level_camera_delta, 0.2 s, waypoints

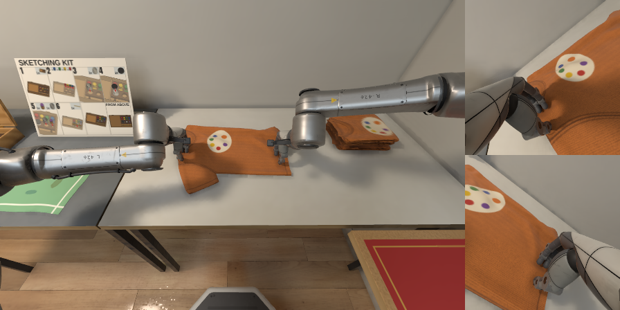R 174 483 454, 0 100 0, 4 0 100, 26, tips 15 29 134, 25 70 135, 6 72 135, -11 72 131. L -187 483 469, 0 100 1, -4 1 -100, 26, tips 15 -30 134, 25 -71 135, 6 -72 135, -11 -71 132. Base. Head 0 46. Camera 500, 0 72 69, 100 0 0

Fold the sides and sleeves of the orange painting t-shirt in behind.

R500503500500500500493t501504500i500496500m500496500r500495500 L500502500500500500493t501496500i500505500m500504500r500506500 B500500500
